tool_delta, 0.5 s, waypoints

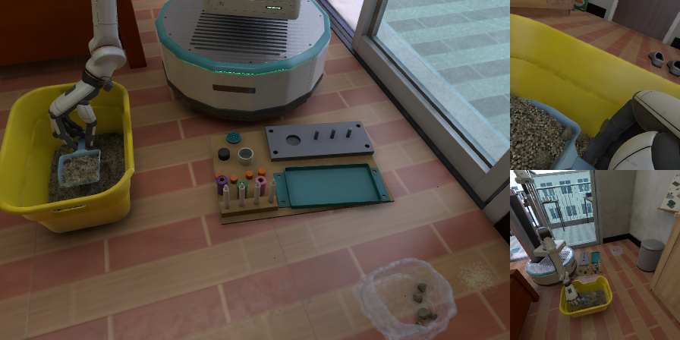R -509 804 730, 2 96 -29, -93 -9 -35, 16, tips 21 45 177, 31 84 180, 6 82 179, -15 60 158, -31 63 143. Base. Camera 895, 3 78 62, 100 -4 0

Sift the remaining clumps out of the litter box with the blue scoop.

R492500496500499501485t501525492i498487496m500490496r500502502l500500500 B500500500
